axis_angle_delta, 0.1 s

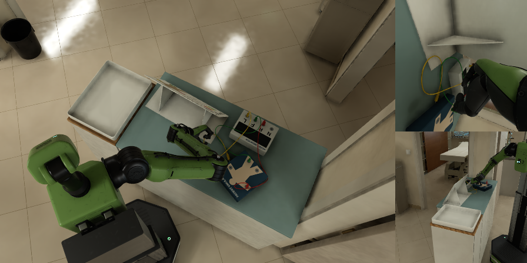R 173 -549 962, -65 -42 -64, 62 -77 -13, 10, tips 18 30 106, 17 65 108, 7 44 74, -10 40 66. Base. Camera -320 -176 2526, 33 -20 -92, -45 -89 3

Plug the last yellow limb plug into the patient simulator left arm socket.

position: -2.9 -2.5 -2.1; rotation: -0.29 -0.10 -0.95 11.0; gripper: 1.0; thumb: 0.0 0.0 0.0; index: 0.0 0.0 0.0; middle: 0.0 0.0 0.0; ring: 0.0 0.0 0.0
base: 0.0 0.0 0.0
